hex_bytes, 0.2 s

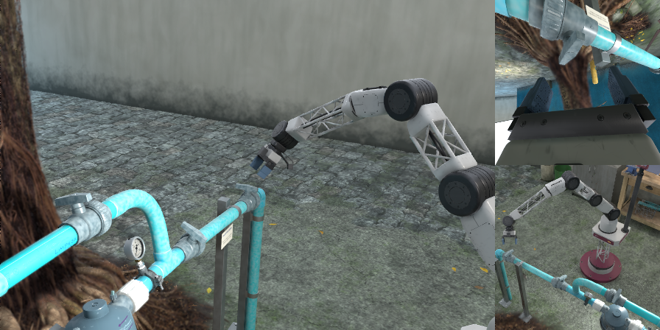R 90 786 2103, -58 80 -18, 28 -1 -96, 94. Camera 1742, 2 34 94, 100 -6 0

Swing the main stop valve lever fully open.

8677597C97A180788D004
